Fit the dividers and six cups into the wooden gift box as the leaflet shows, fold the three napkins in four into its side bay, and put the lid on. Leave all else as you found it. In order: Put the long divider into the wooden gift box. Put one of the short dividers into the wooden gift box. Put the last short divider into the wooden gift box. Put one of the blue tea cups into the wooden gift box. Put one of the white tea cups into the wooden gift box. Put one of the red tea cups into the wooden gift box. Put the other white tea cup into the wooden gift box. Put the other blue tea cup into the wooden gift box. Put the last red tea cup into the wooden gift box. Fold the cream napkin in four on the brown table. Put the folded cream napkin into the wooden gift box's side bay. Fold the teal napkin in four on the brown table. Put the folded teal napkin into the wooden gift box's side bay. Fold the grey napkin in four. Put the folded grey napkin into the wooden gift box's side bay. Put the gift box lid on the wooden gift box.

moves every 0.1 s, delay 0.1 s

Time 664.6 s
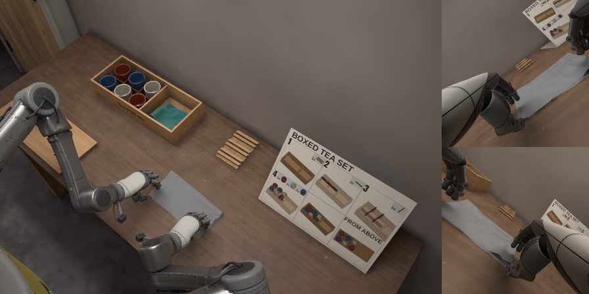C556 R466813377521595523557469576041t514522634i525580635m507580635r488580631e503727305 L426813413521595523434531431041t514478634i525421635m507420635r489420631e353726442

R498489498 L498489498
R499493499
hold
hold
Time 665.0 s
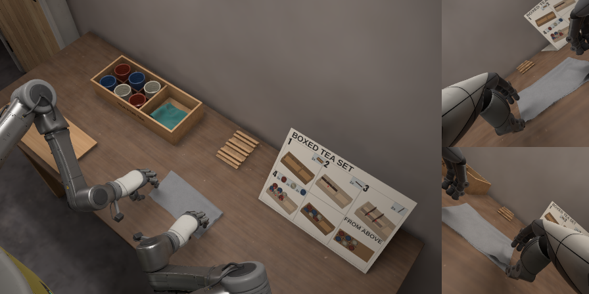C556 R466810376521595523557469576042t514522634i525580635m507580635r488580631e504725304 L426810412521595523434531431042t514478634i525420635m507420635r489420631e352724442

hold
L499499499
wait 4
R500498501500497500500t500499500i500501500m500501500r500501500 L500498500500502500500t500501500i500499500m500499500r500499500
R501497502499494501500 L500497500499505501500t500502500i500498500e495490502
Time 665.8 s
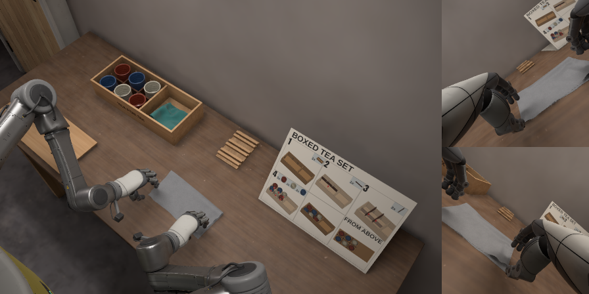C556 R466810377521595523556469577042t514522634i525580635m507580635r488580631e504724304 L426810412521595523434531432042t514478634i525420635m507420635r489419631e352724442

R502496503498491502500t500498500i500502500m500502500r500502500 L500496501498509502500m500498500r500498500
R503495504497489502500i500501500m500501500r500501500e503481489 L501495501498512503500
R504494505496487502500t500497500i500502500m500502500r500503500e502478489 L501494502498514504500t500502500i500498500m500498500r500498500e480487504
R504493506496486502500t500499500i500501500m500501500r500501500e502480487 L501494502498515504500e476492505
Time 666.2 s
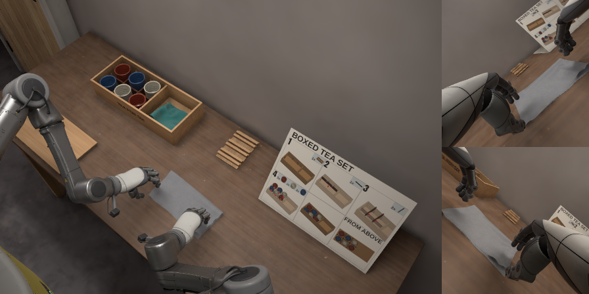C556 R467808379515597521544474586046t514520634i525582635m507582635r488582631e505717299 L427808413520597517422526443046t514480634i525418635m507418635r489417631e346718443

R504493506497485502500t500497500i500503500m500503500r500503500e502483486 L501494502498515503500t500503500i500497500m500497500r500497500
R505493506497485503500t500499500i500501500m500501500r500501500 L501494502498515503500t500501500i500499500m500499500r500499500
R505493506496485503500t499496500i500503500m500503500r500503500 L501493502497515504500t500503500i500497500m500497500r500497500
R505493507496485503500t500499500i500501500m500501500r500501500 L502493501497515504500t500502500i500499500m500499500r500499500
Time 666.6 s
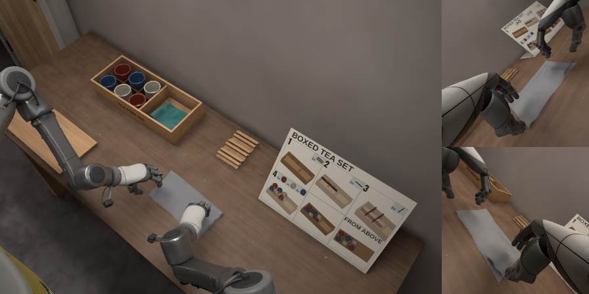C556 R469806382506598517521482596052t513517634i525585635m507585636r488585631e506710294 L428806413516598509408519464052t513483634i525415635m507415635r489414631e338712444

R504493507497485503500t499496500i500503500m500503500r500503500 L502494502497515503500t499503500i500497500m500497500r500497500
R504494508497485502500t500499500i500501500m500501500r500501500 L502494502498515503500t500501500i500499500m500499500r500499500
R502495510497485501500t499496500i500504500m500504500r500504500 L503495500498516503500t499503500i500497500m500497500r500497500
R501497511498485501500t500499500i500501500m500501500r500501500 L504496498498516503500t500501500i500499500m500499500r500499500
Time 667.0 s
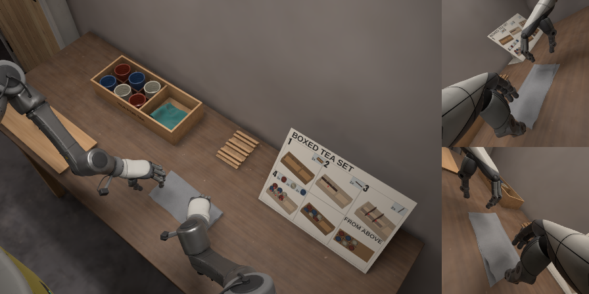C556 R470804385501599514502486599056t513515634i525587635m507587636r488587631e505705292 L429804414513599504402514484056t513485634i525413635m507413635r489413631e335707444

R501498513498485500500t499497500i500504500m500504500r500504500 L505498497499515503500t499504500i500496500m500497500r500496500
R500499514498485499500t500499500i500501500m500501500r500501500 L507498495500515503500t500501500i500499500m500499500r500499500
R500499514498485499500t499496500i500504500m500503500r500503500 L508499493500515502500t499504500i500496500m500496500r500496500
R500500514498485499500t500498500i500501500m500501500r500501500 L508500492500515501500t500501500i500499500m500498500r500499500
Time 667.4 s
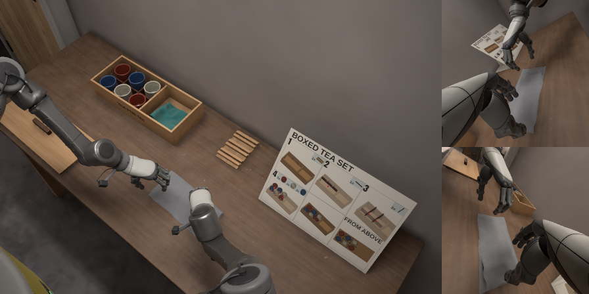C556 R471804392499600510476490597063t512511634i525591635m507590635r488591631e504704297 L432804411509600500401509509063t512489634i525409635m507409635r489409631e338704443

R499500514499485499500t499496500i500503500m500503500r500504500 L508500492501515502500t499504500i500497500m500496500r500496500
R499499515499485499500t500498500r500502500 L508500493501516502500t500501500i500499500m500499500r500499500
R499499514498485500500t500497500i500503500m500504500r500503500 L509500493500516502500t499503500i500497500m500497500r500497500
R499499515498485500500 L509499493500515502500
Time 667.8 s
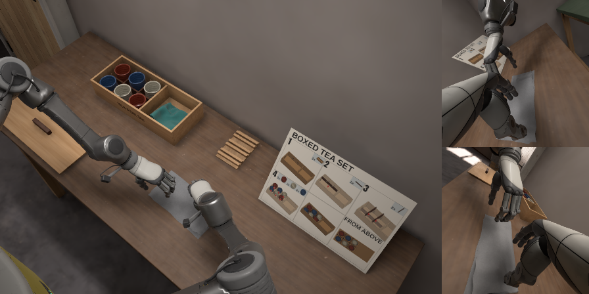C556 R471804398498600507454493589069t512508634i525593635m507594635r488594631e502705304 L436805408506600499406506533068t512491634i525407635m507406635r489406631e344702442

R499500515498485499500 L508499492500515502500i500498500r500498500
R499500514498485499500i500501500e493511522 L508500492500515502500
R499500514498486499500 L508500492501515501500
R499500514498486499500 L509500492501515501500
